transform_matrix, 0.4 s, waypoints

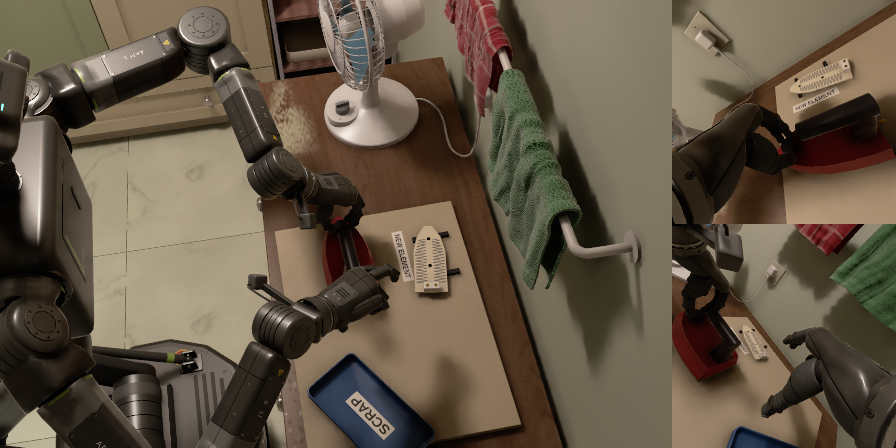R 524 -167 162, 33 19 -92, 79 47 38, 96, tips 15 -12 123, 24 105 124, 6 106 125, -10 40 66, -22 39 60. L 518 53 83, 0 0 -100, -98 -21 0, 20, tips 15 -29 125, 24 -64 126, 6 -65 125, -10 -43 56, -22 -42 51. Camera 421 -836 1343, 6 58 -82, 98 -19 -6
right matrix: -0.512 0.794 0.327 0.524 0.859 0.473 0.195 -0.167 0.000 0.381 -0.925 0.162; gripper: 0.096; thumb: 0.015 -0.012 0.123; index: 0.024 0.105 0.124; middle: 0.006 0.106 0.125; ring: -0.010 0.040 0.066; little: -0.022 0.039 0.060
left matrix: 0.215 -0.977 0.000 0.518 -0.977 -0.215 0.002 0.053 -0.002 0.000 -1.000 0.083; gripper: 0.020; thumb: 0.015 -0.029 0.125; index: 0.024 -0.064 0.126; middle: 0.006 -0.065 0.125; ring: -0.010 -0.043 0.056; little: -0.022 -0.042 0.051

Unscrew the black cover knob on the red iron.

right matrix: -0.512 0.794 0.328 0.523 0.859 0.474 0.194 -0.166 -0.001 0.381 -0.925 0.162; index: 0.023 0.106 0.124; ring: -0.010 0.040 0.067; little: -0.021 0.039 0.059
left matrix: 0.381 -0.925 0.000 0.517 -0.925 -0.381 0.002 0.054 -0.002 -0.001 -1.000 0.080; gripper: 0.005; thumb: 0.015 -0.033 0.123; index: 0.023 -0.061 0.125; middle: 0.006 -0.063 0.124; ring: -0.010 -0.042 0.058; little: -0.021 -0.041 0.052
